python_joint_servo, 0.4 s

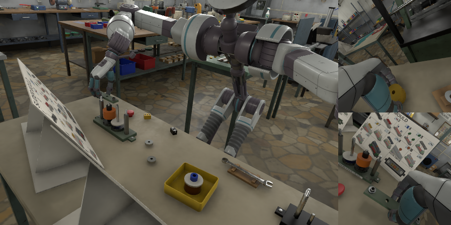R joints -6 100 32 134 58 -58 62, 600 -351 62, 0 0 -100, 100 0 0, 24, tips 22 35 153, 30 79 155, 6 80 155. L joints 125 49 -108 34 91 -47 22, 942 760 30, 0 0 -100, -84 -54 0, 42, tips 21 -25 153, 30 -88 154, 6 -86 155. Torso joints 349. Base. Camera 1152 532 514, -67 -57 -47, -67 74 7
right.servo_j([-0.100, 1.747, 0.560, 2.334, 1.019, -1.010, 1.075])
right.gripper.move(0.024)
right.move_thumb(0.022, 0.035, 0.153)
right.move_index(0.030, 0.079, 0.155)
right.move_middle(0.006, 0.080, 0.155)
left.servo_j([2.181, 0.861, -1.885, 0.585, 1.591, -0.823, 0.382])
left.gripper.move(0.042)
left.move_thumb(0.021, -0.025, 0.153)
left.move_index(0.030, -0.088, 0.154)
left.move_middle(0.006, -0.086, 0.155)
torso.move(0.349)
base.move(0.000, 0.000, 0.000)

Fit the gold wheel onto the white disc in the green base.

right.servo_j([-0.097, 1.746, 0.561, 2.335, 1.022, -1.013, 1.073])
right.gripper.move(0.009)
right.move_thumb(0.023, 0.057, 0.146)
right.move_index(0.029, 0.065, 0.150)
right.move_middle(0.006, 0.072, 0.153)
left.servo_j([2.185, 0.863, -1.884, 0.587, 1.589, -0.826, 0.382])
left.gripper.move(0.026)
left.move_thumb(0.022, -0.044, 0.150)
left.move_index(0.030, -0.076, 0.152)
left.move_middle(0.006, -0.080, 0.153)
